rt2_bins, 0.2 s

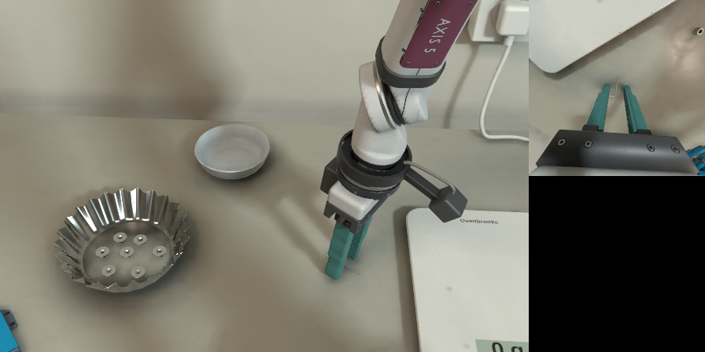R 347 150 15, 7 12 -99, -84 54 0, 25. Camera -134 188 578, 73 8 -68, 8 -100 -2

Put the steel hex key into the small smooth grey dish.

0 128 128 126 128 128 128 174
